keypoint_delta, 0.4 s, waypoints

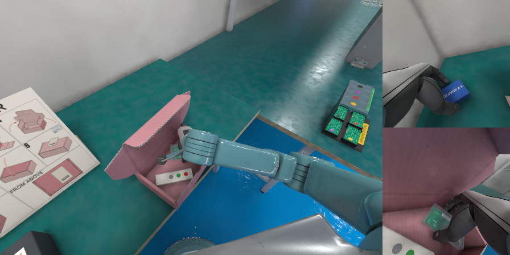R -29 494 293, -11 99 2, -11 -3 99, 53, tips 15 10 125, 21 78 125, 4 78 125. L -822 518 -17, 1 95 31, 99 3 -13, 60, tips 15 -10 124, 21 -84 125, 4 -86 125. Base. Head -14 52. Camera 547, 0 78 62, 100 0 0

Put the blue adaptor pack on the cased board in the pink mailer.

R500524502491500516501500488t501515499i500491499m500495499 L499511501505500498496500500t500502500i500498500m500500500 B500500500
